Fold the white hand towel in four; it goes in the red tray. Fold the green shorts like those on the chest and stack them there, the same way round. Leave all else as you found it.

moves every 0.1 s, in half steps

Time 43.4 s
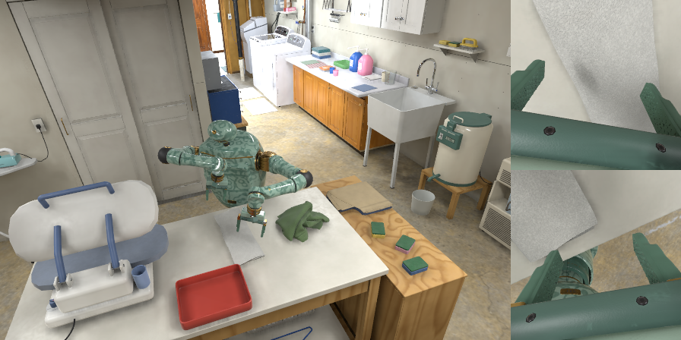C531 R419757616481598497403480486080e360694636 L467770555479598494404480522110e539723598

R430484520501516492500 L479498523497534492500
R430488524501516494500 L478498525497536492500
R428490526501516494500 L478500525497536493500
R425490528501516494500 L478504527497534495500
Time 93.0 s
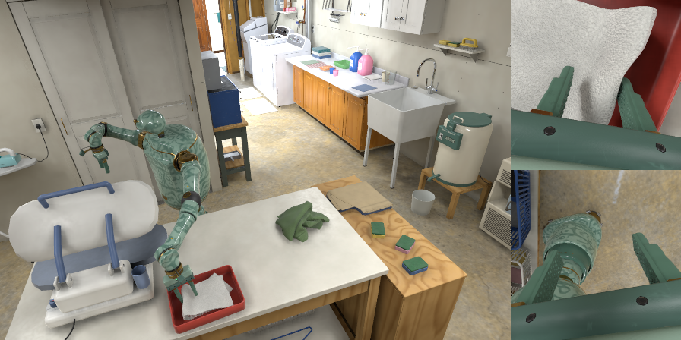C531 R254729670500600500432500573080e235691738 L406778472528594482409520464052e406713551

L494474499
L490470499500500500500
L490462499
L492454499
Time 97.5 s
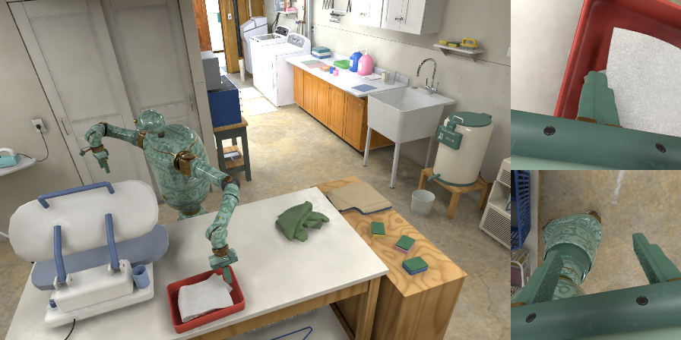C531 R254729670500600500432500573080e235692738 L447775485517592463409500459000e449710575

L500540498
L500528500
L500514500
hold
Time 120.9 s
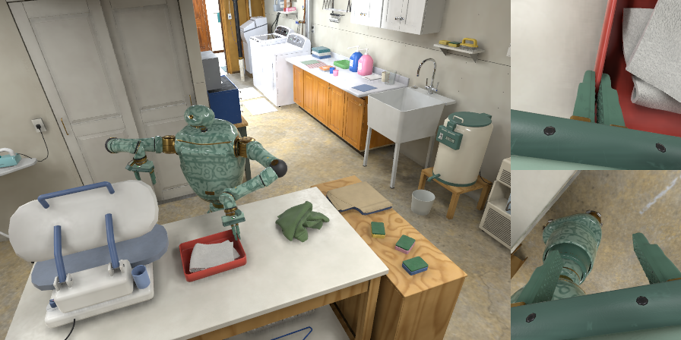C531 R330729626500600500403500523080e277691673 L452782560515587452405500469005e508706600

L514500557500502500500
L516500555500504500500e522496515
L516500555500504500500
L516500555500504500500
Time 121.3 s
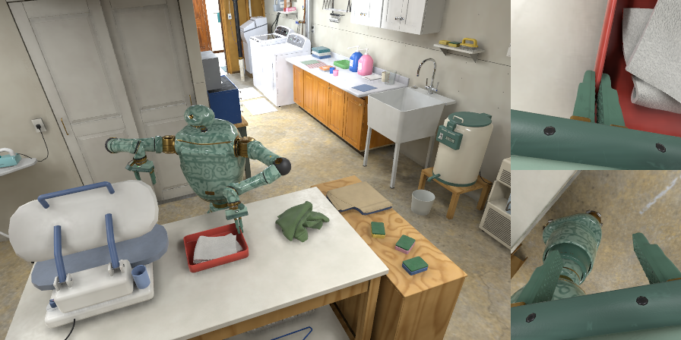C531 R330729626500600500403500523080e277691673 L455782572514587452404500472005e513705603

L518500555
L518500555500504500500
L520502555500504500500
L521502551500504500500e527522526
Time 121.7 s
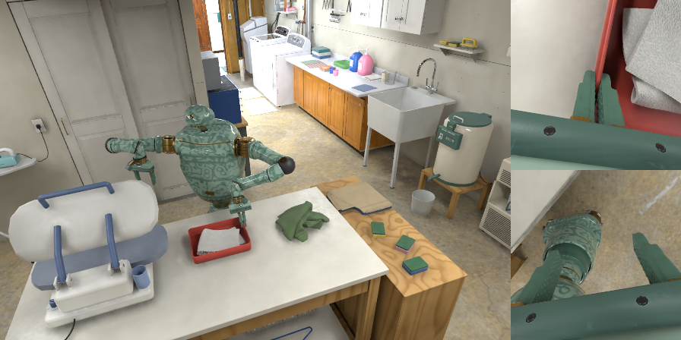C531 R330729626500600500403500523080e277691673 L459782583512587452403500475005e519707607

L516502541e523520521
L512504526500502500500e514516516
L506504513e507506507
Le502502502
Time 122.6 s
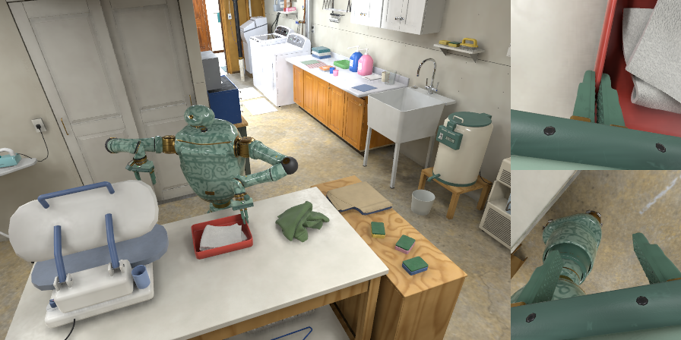C531 R330729626500600500403500523080e277691673 L461782588512587452403500476005e523709611

hold
hold
L500500500500500500525
hold
hold
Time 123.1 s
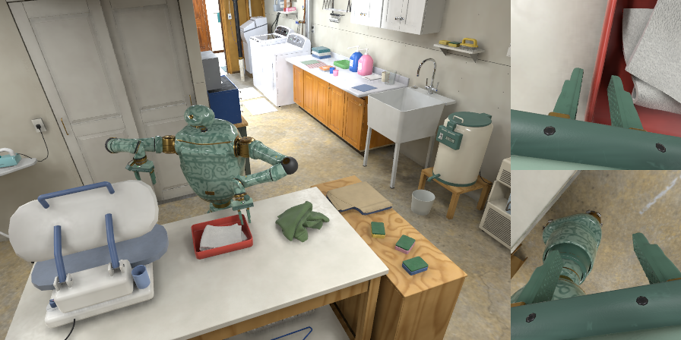C531 R330729626500600500403500523080e277691673 L461782588512587452403500476030e522709611

hold
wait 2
R518502503500504500505 L502498500502500500500
R536504505500508500500 L502494500504500501500
R558506504500512500500 L503488496506500501500
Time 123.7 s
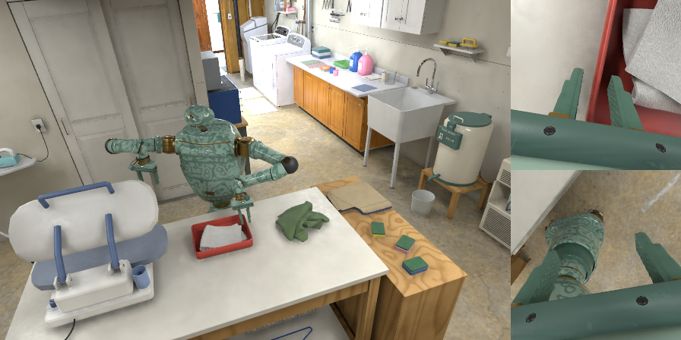C531 R335730626500600500404500527085e278691670 L461782588512588453403500476030e523709611

R572508502500516500500 L503482496508500503500
R581512499500518500500 L503482494508500503500
R581514497500520498500 L503482492508500501500
R580514493498522498500 L503482492510500501500
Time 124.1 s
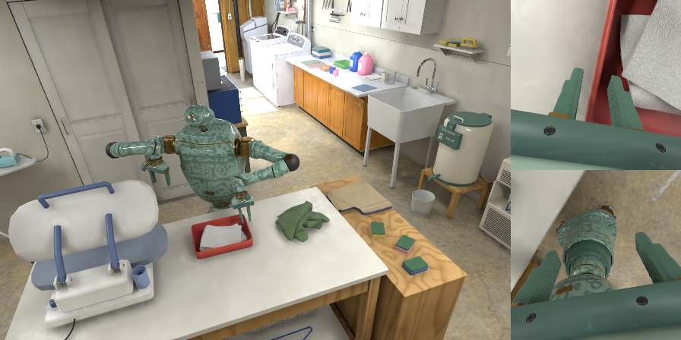C531 R349732626499600500408499538085e285691655 L462778587511590458403500476030e525706613

R578516489498522498500 L501482492510500503500
R577516487500522498500 L501484490508500503500
R577518483500524498500 L504484488508500501500
R574520476498528498500 L504486488508500501500
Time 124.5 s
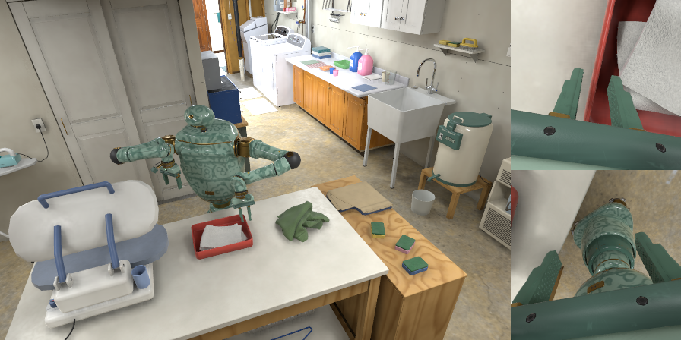C531 R366736623499600500416499554085e296692640 L462775585509593464403500476030e526704615

R573522472498528498500 L502488488508500503500
R569524467500528500500 L502490488510500503500
R568524463500530500500 L502490486510500501500
R565524457498532500500 L502490486508500503500
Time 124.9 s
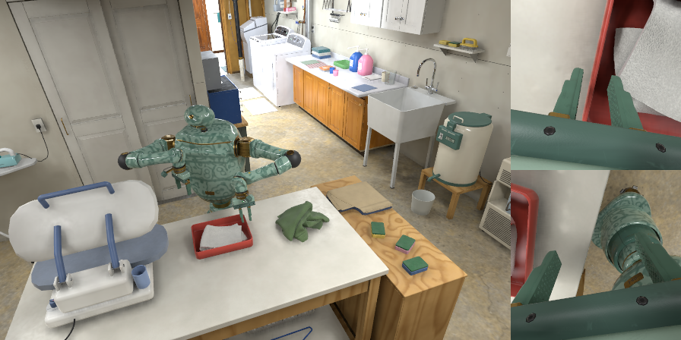C531 R382741615499600501431499572085e310695629 L463772581508595471403500476030e527703616

R559524452498532498500 L500492486506500503500
R556526449498532498500 L500492486506500501500
R552526445498532500500e556526474 L500494484506500501500
R549528442498530500500 L500494484506500501500
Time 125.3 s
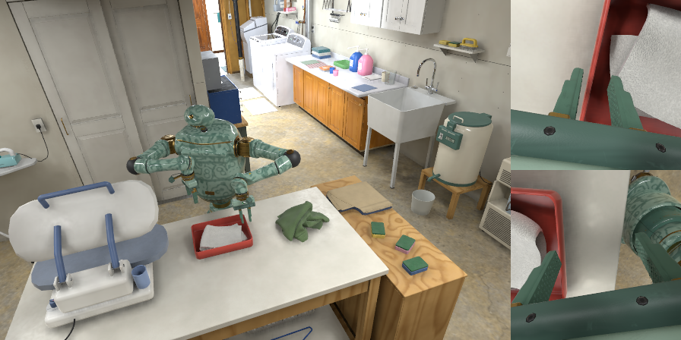C531 R394747604500600501450499587085e323700622 L463771578506597475403500476030e527702615

R547528440498530500500 L500496484506500503500
R541530437498530500500 L498496484506500503500
R535532436498530500500 L498496484506500501500
R530538434498530500500 L499498482504500501500
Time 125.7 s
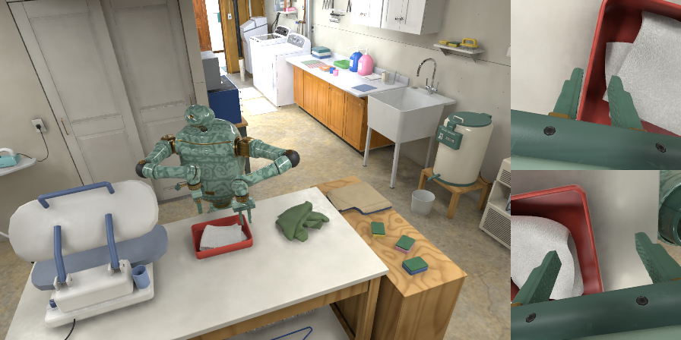C531 R403753591500600501470499595085e335704618 L463770574505598480403500476030e525701614

R524540433498530500500 L497502479506500503500
R520542434498528500500 L497506479506500503500
R519544436498528500500 L497508479506500501500
R517546436498526500500 L495510479504500501500
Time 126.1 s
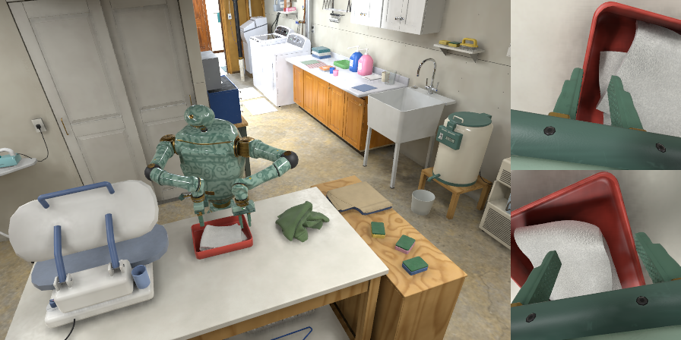C531 R408763577500600501491499600085e346709617 L462772569504599484403500476030e523702612

R515546437496524499500 L493510479504500501500
R511540451496518499500 L494510483504500501500
R507528465498512500500 L498506488
R503516480498508500500 L499502494
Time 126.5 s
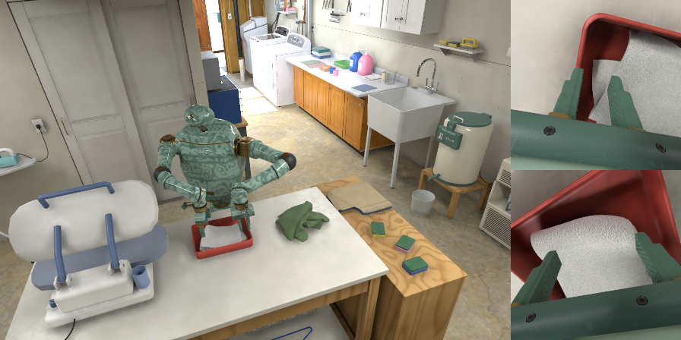C531 R410770568500600501503499600085e357713617 L461774566504599486403500476030e520702609

hold
hold
hold
hold
hold
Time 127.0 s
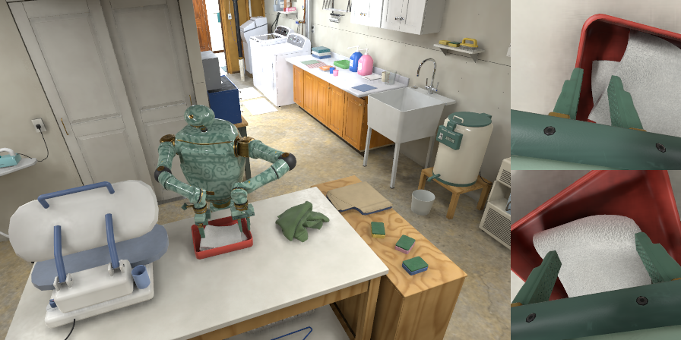C531 R410770567500600500504500600085e357714617 L461774566504599486403500476030e520702609

R498498498
hold
R500500500
hold
hold
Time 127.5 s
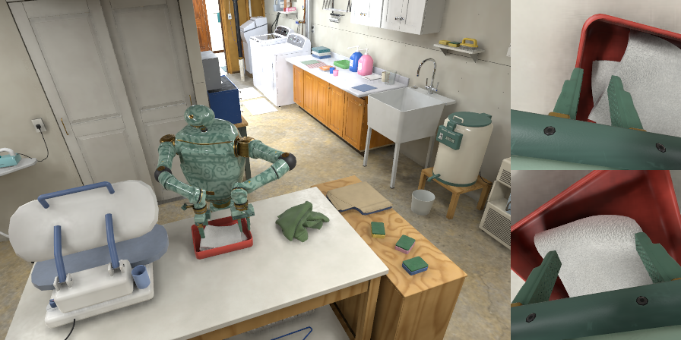C531 R410770567500600500504500600085e357714617 L461774566504599486403500476030e520702609

R500500500 L498498498502500502470
R502504500500500502500 L497496493
R502508500
R500512502 L498498498
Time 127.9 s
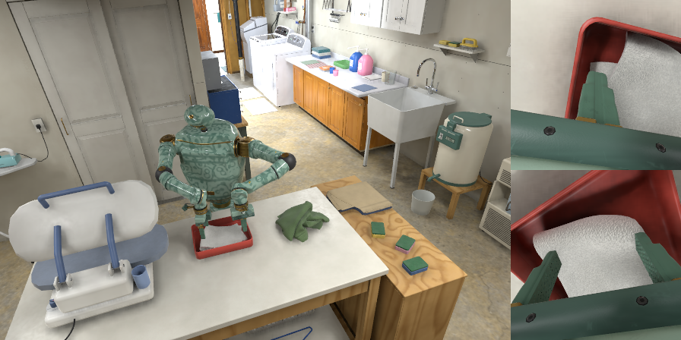C531 R410771567499600500504500600085e358714617 L461774565503599487403500476000e520702608

R500514502 L498502500
R500516502 L498504502
R500516502 L500512502
R500514502 L500520502
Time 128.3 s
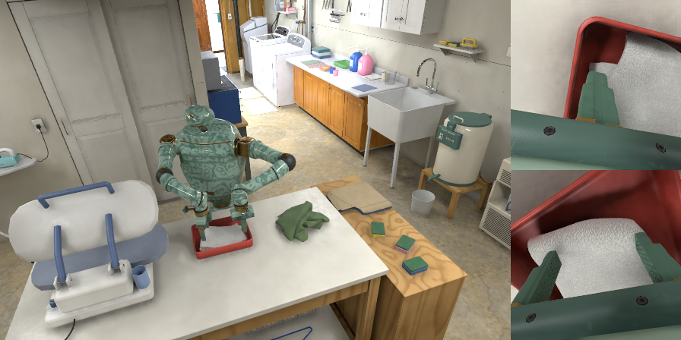C531 R410775567499600500504500600085e359716617 L461776565503599487403500476000e520703608

R500514500 L500524500
R500514500 L500526500
R500512500 L500528502
R500510502 L500526502
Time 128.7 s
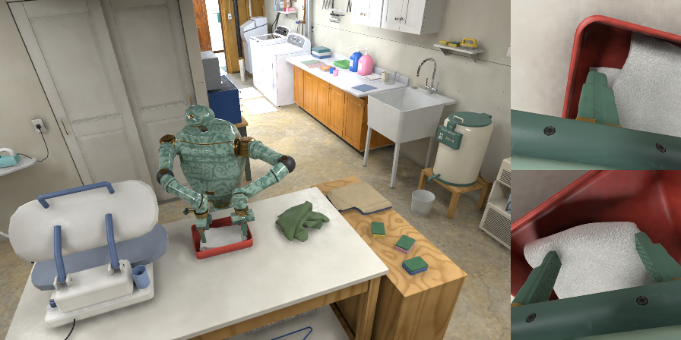C531 R410778567499600500504500600085e359718618 L461782565503599487403500476000e519705607

R500508502 L500522502
R500508500 L500518500e498502498
R500506500 L500514500e498498498
L500508500
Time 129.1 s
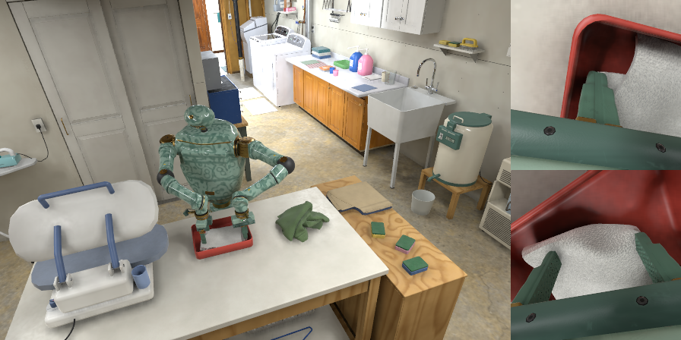C531 R410780567499600500504500600085e359719618 L461786565503599487403500476000e518706607

R500500502
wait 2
R500500500
hold
R500502500 L500500500
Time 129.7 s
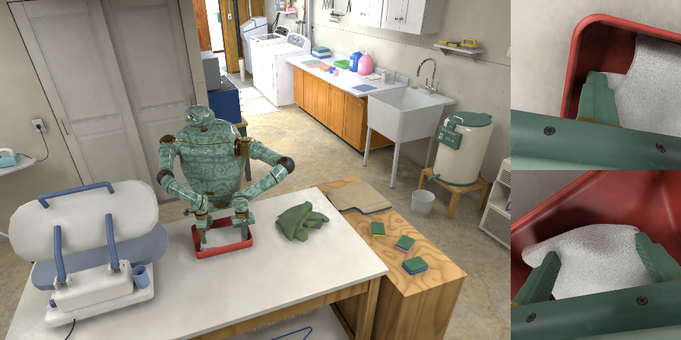C531 R410780567499600500504500600085e359719618 L461786565503599487403500476000e518707607

L500502500
R500504502 L500504500
L500504500
L500504500
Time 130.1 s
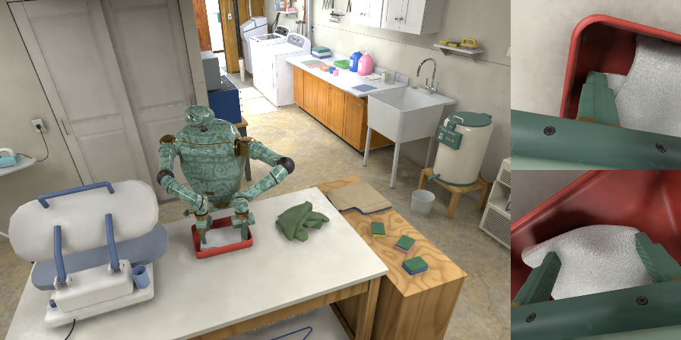C531 R410780567499600500504500600085e359719618 L461787564503599487403499476000e518707606

R502502500 L500506500
hold
R500504500
hold
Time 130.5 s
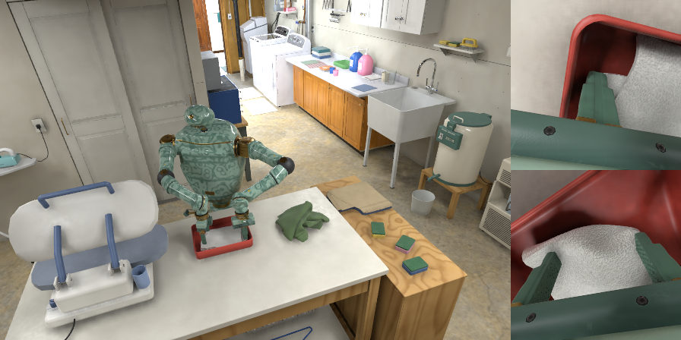C531 R410781567499600500504500600085e359719618 L461787564503599487403499476000e518707606

hold
hold
R502502502
R500504500
R500502500
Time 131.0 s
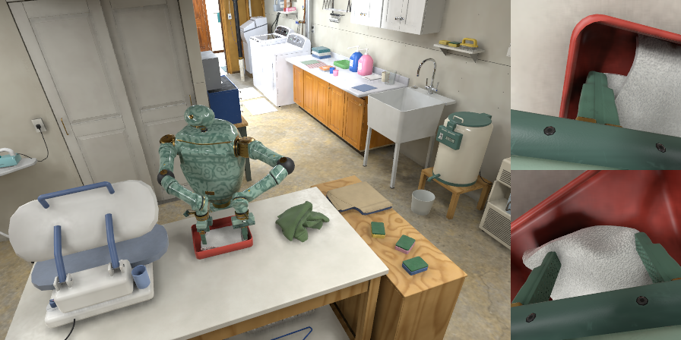C531 R410781567499600500504500600085e359720618 L461787564503599487403499476000e518707606

hold
hold
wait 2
R500502500
R500504500
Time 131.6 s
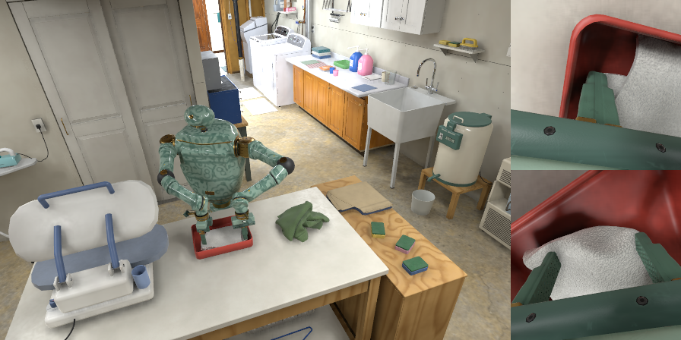C531 R410782567499600500504500600085e359720618 L461787564503599487403499476000e518707606

hold
hold
R500504500
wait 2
R500504502
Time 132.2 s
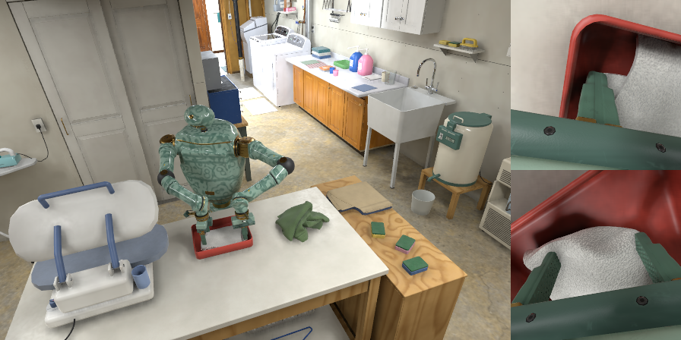C531 R410782567499600500504500600085e360720618 L461787564503599487403499476000e518707606

hold
hold
R500504500
hold
hold
R500506502
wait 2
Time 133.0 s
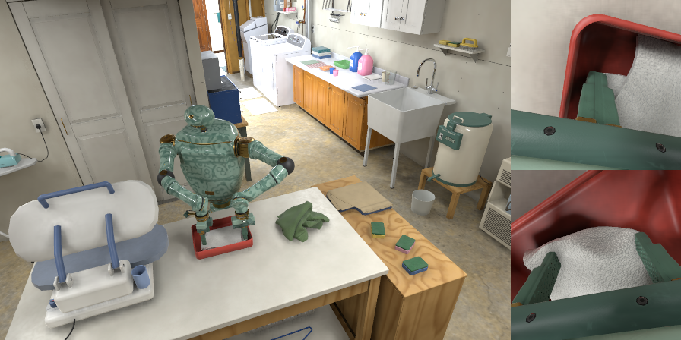C531 R410782567500600499504501600085e359720618 L461787564503599487403499476000e518707606

hold
R500504500500496500500
R498504500500494500500
R498506502502492500500
R498506502502492500500
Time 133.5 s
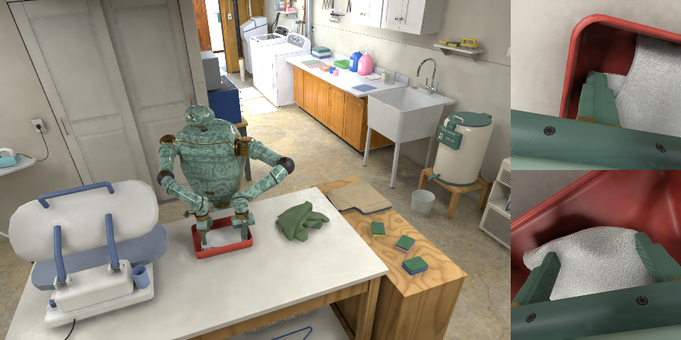C531 R410782567500600500500500600085e359720618 L461787564503599487403499476000e518707606

R496504501500492500500
R496504501500492500500
R496506499500492500500
R496506499502492500500
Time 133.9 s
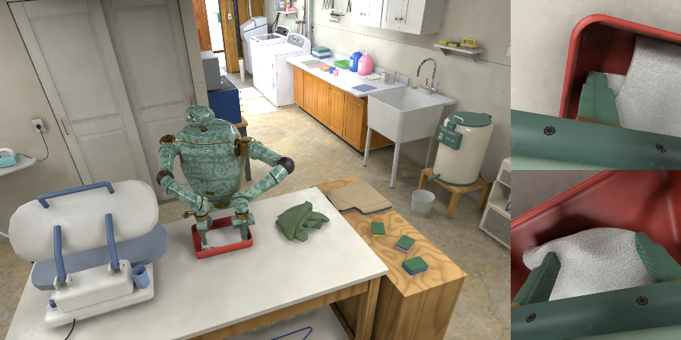C531 R410782567500600499495501600085e358720618 L460787564503599487403499476000e518707606

R496504501502492500500
R498504502500492500500
R498506502500492500497
R496506501500492500490
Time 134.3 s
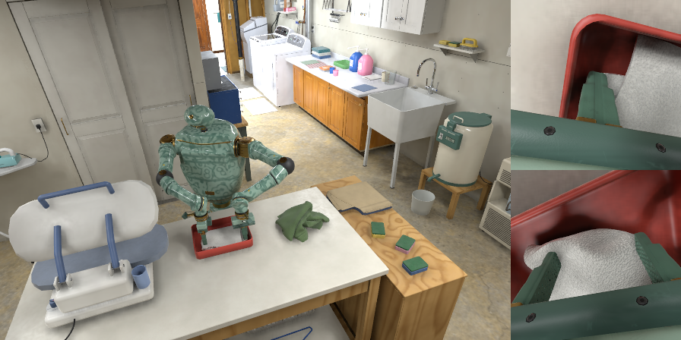C531 R409782567500600499490501599083e358720618 L460787564503599487403499476000e518707606

R496504499502492500500
R496504499502494500509
R496506501500494502500
R496506501500492502500
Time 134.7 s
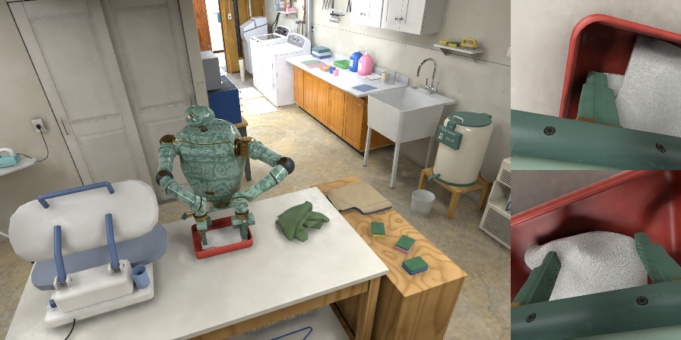C531 R409783567500600499485501599085e357720618 L460787564503599487403499476000e518707606

R496504501502492500500
R498504502502492500500
R498504502502492500500
R498504502502494500500
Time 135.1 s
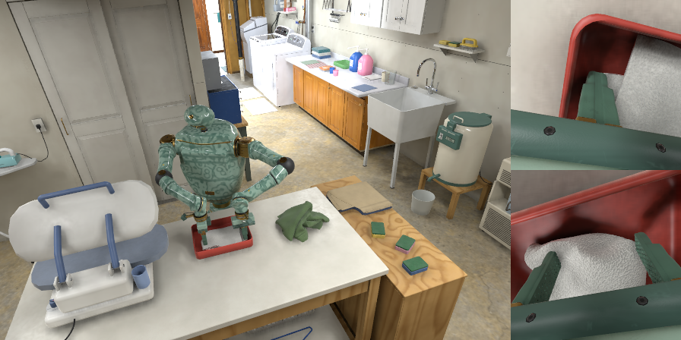C531 R408783567500600499480501598085e357720618 L460787564503599487403499476000e518707606

R498504502502496500500
hold
hold
hold
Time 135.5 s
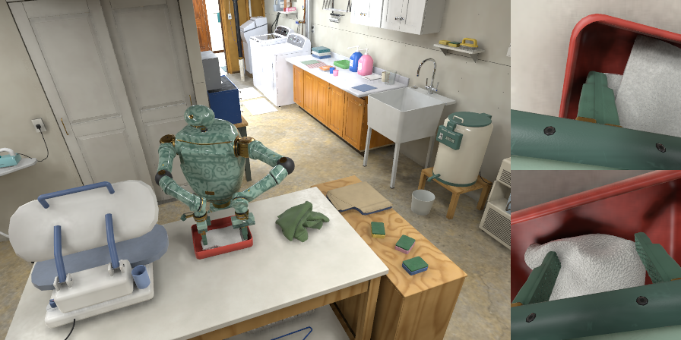C531 R408783567500600499478501597085e357720618 L460787564503599487403499476000e518707606

R500490502502498498500
R502474502503498492500
R505452505506498487500 L502504500
R507440507507498483500
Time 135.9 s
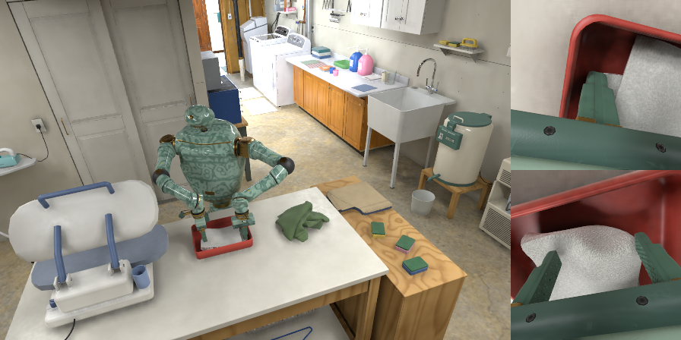C531 R409776568507600502476500597085e354718617 L460787564503599487403499476000e518707606

R518450513507498477500
R528470516508498473500
R543484524508500473500
R558490531508500473500
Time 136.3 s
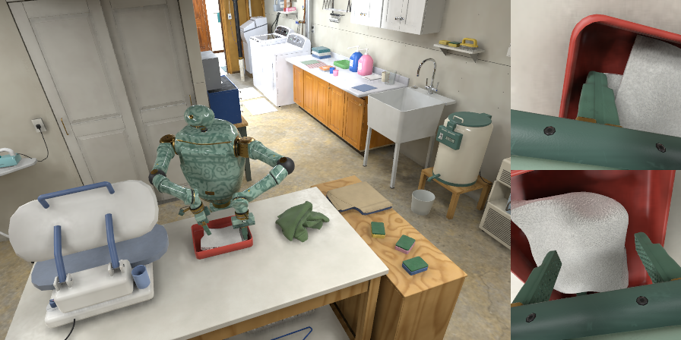C531 R416769572526596507475499597085e349718617 L461787564503599487403499476000e518707606

R568494534508500473500
R568496534506502473500
R568500534506502473500
R564506531506500473500
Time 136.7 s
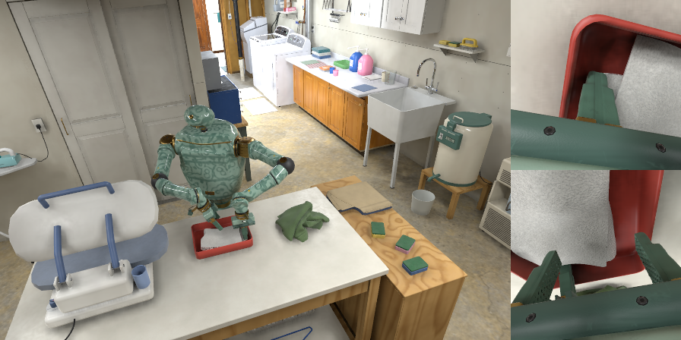C531 R430769579544589511476500597085e350725618 L461787564503599487403499476000e518707606

R553510526505500477500
R536512517504500484500
R519506509503500492500
hold
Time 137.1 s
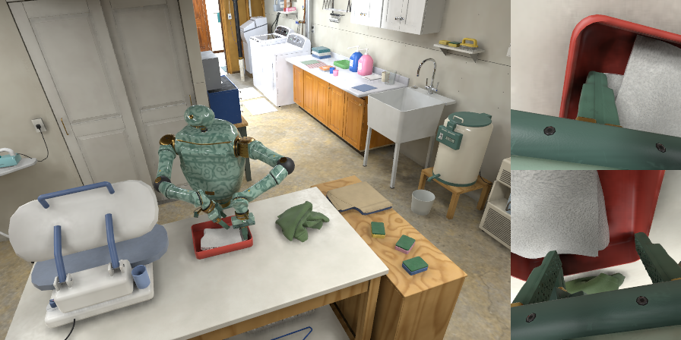C531 R437771582552584514476499597085e352731620 L461787564503599487403499476000e518707606

hold
hold
hold
hold
R500502502
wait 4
L502506502
hold
hold
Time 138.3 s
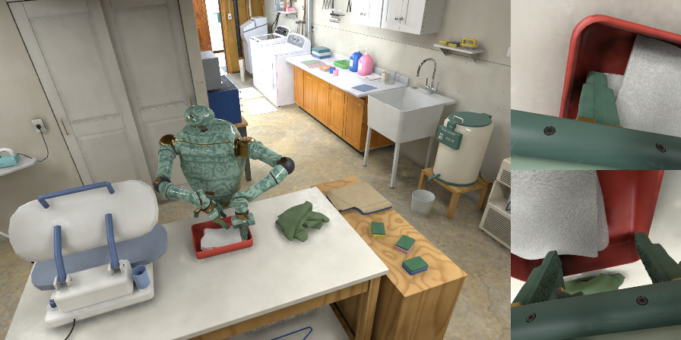C531 R437771582552584514476499597085e352731620 L461787564503599486403499476000e518707607

hold
hold
R502500498500500498460
R505502497498500498460
R509504493498500500460
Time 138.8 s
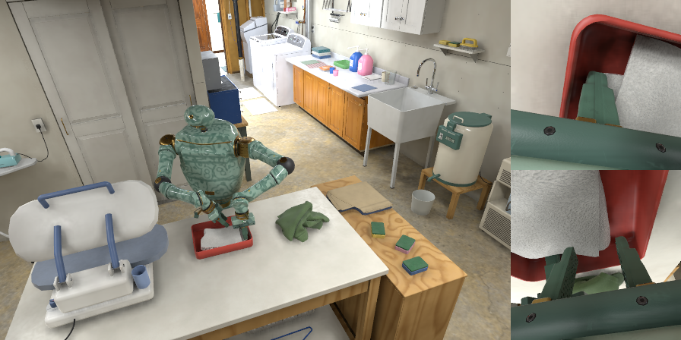C531 R438772582553584513476500597045e352731620 L461787564503599486403499476000e518707607

R511506493500500500460
R511506493500500500461 L502506500
R509508493
R509508495
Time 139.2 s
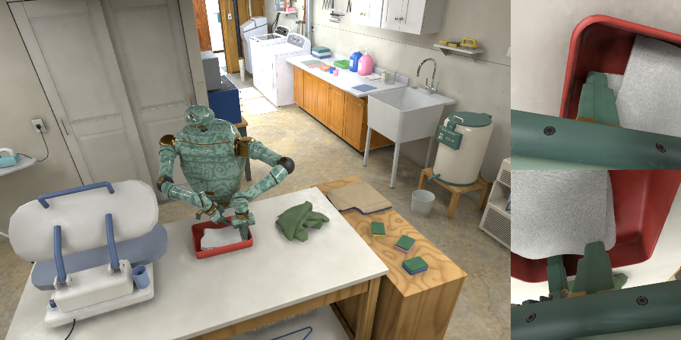C531 R440773580553584513476500597000e356731620 L461787564503599487403499476000e518707607

R509510495
R507512497
R507514497
R506514499e511512506
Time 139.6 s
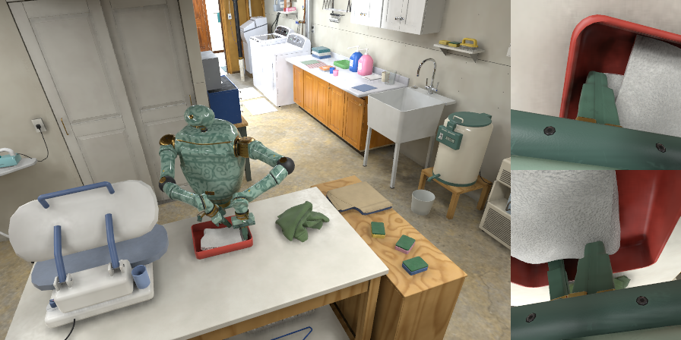C531 R441776579553584513476500597000e358731621 L461787564503599487403499476000e518707607

R504514499
R502510500
R500506498
R500504500
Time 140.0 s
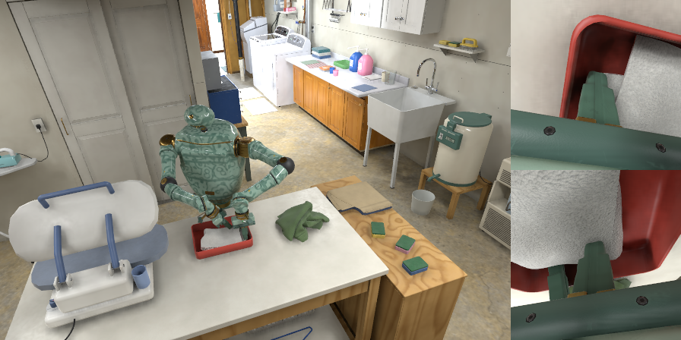C531 R442778579553584513476500597000e360733622 L461787564503599487403499476000e518707607

hold
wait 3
R502502500
hold
R502502500
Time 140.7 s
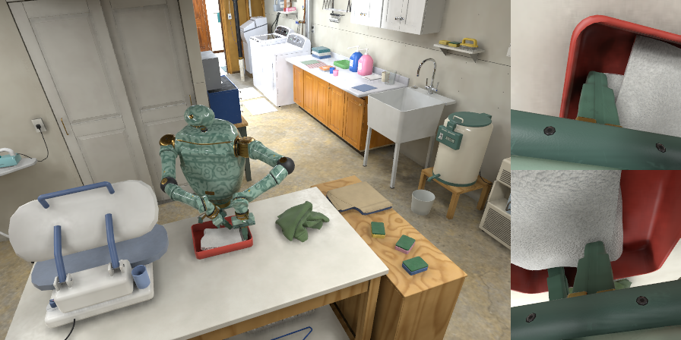C531 R442778579553584513476500597000e360733622 L461787564503599487403499476000e518707607

R502502500
hold
R502502500
R502502500
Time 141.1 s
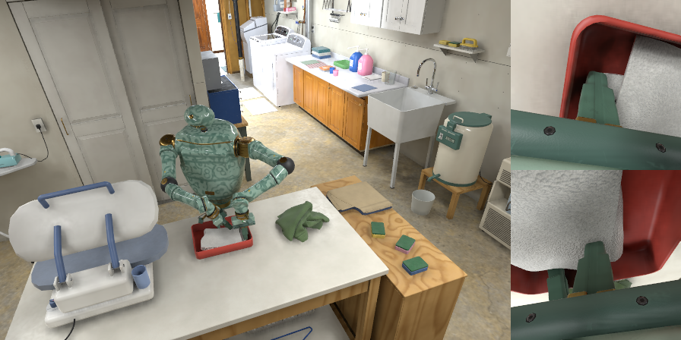C531 R442779579553584513476500597000e360733622 L461787564503599487403499476000e518707607

R502502502
R502502502
R502502500
R502502500
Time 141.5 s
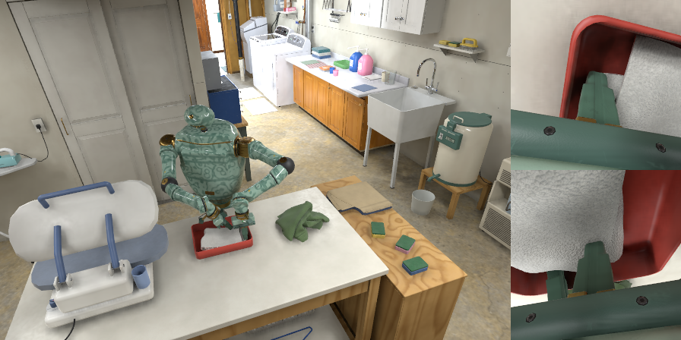C531 R442779579553584513476500597000e361734622 L461787564503599487403499476000e518707607

R502502500
R502502500
R502502500
R502502500
